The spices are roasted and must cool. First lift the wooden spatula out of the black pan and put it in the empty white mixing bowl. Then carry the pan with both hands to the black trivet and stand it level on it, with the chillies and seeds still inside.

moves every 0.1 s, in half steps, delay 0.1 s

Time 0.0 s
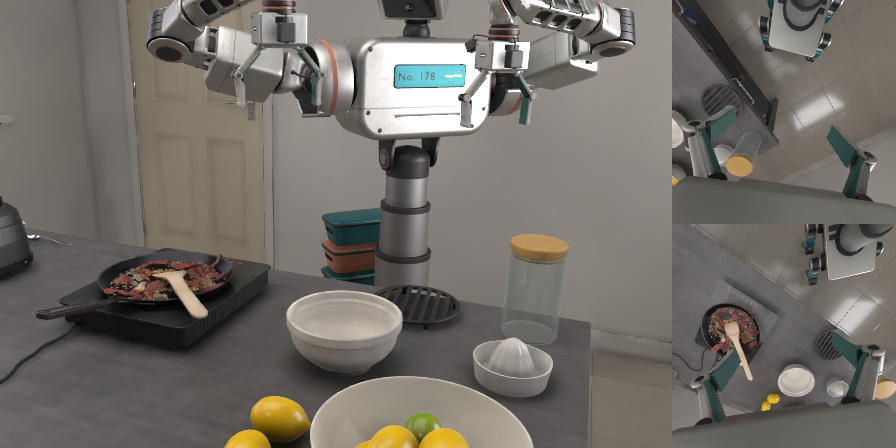C517 R472534573500600500592500539144e408501617 L587544597500600500592500539144e660494636

hold
R496502493
R491506484497500499500
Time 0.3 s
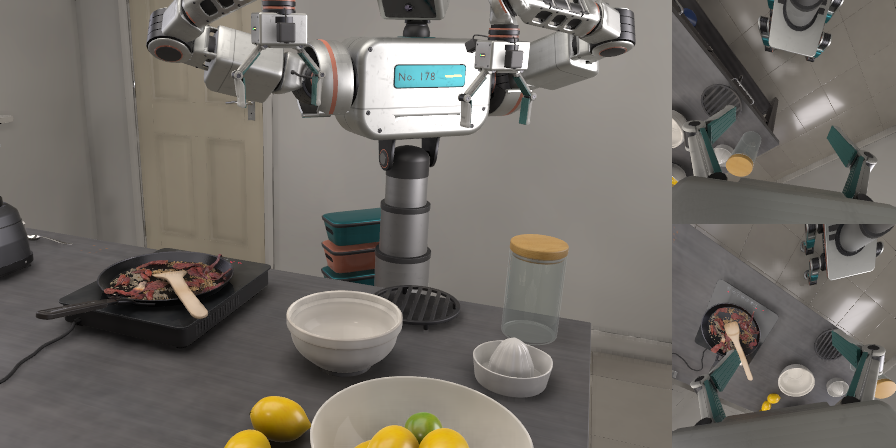C517 R472534573500600500592500539144e408501617 L587544597500600500592500539144e660494636

R480510465496500497500
R469516444494500497495
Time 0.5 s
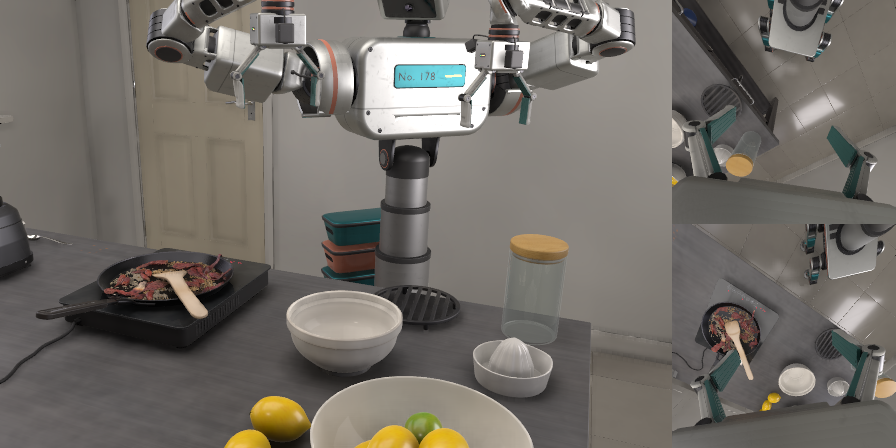C517 R471534572500600500592500539144e408501617 L587544597500600500592500539144e660494636

R454524422491500496500
R444530405488498495470
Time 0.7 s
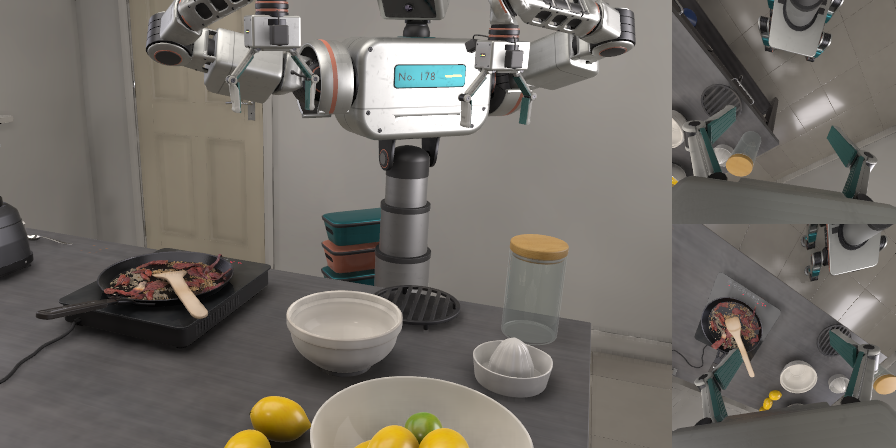C517 R468535567502600498592499540139e407503617 L587544597500600500592500539144e660494636

R439532395486498496500
R436534389486498496460
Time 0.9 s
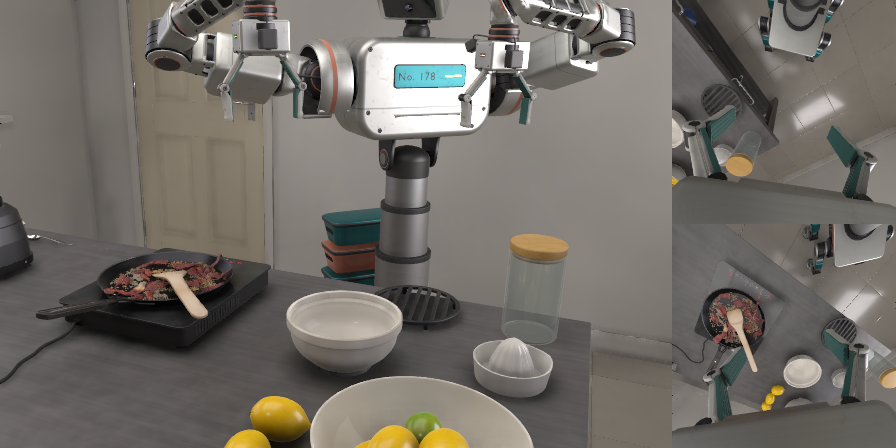C517 R464538559503600495592499540114e407506617 L587544597500600500592500539144e660494636

R434534386486500496469
R433536384486500496475
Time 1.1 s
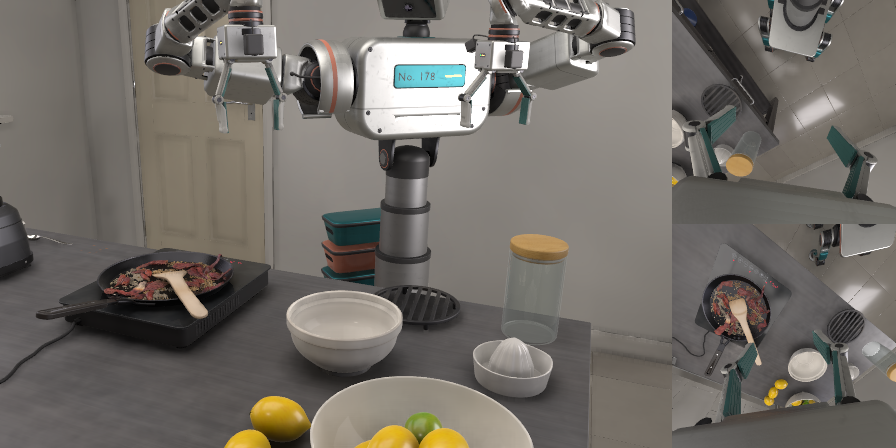C517 R459540550505600492591499541083e406508616 L587544597500600500592500539144e660494636

R433536384485500494500
R433534384484500495500
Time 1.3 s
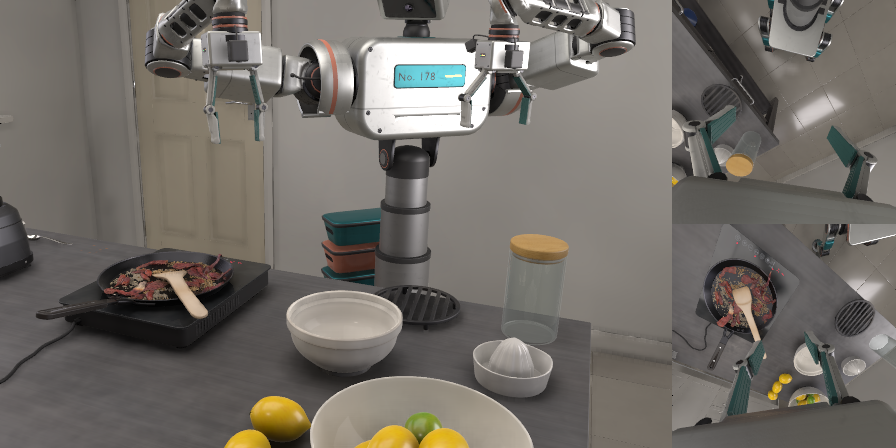C517 R453543541506599489591499541070e406510615 L587544597500600500592500539144e660495636

R435534383484500495500
R435534383484500495500
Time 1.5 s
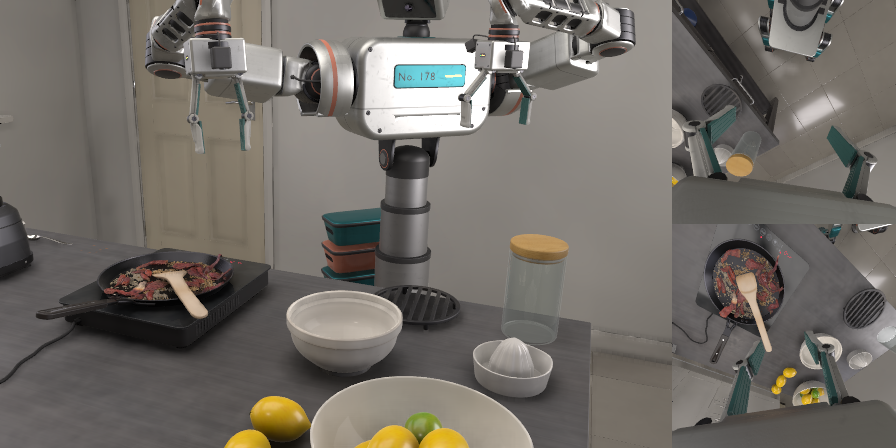C517 R448546532508599485591499541070e407510613 L587544597500600500592500539144e660495636

R438532390485500497500
R443528399485500497500
